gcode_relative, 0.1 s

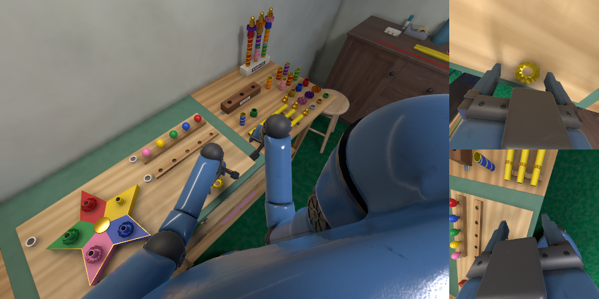R 438 -389 961, 36 -17 -92, -77 -61 -20, 72. L 441 -179 818, 1 -1 -100, 45 -89 1, 94. Base. Camera 93 -35 1617, 49 -27 -83, -48 -88 0

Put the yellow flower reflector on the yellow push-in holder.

T2 G91 G1 X0.2 Y-1.3 Z-1.3 A0.0 B-0.1 C-0.4 S94.0
